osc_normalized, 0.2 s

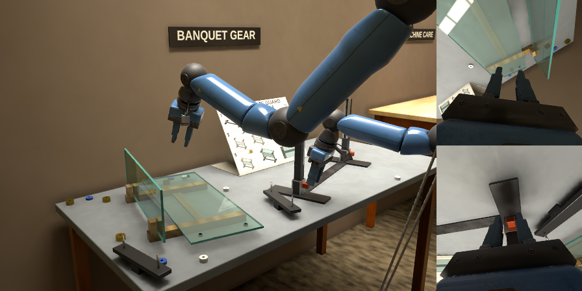R 515 -69 69, 27 8 -96, -29 96 0, 29. L 702 341 244, 45 -3 -89, 65 69 30, 30. Base. Camera -326 948 532, 78 -57 -25, -59 -80 -2

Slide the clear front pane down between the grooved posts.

[-0.005, -0.002, 0.012, 0.000, 0.000, 0.000, 0.37, 0.045, 0.179, -0.037, -0.141, -0.019, 0.173, 0.36, 0.000, 0.000, 0.000]
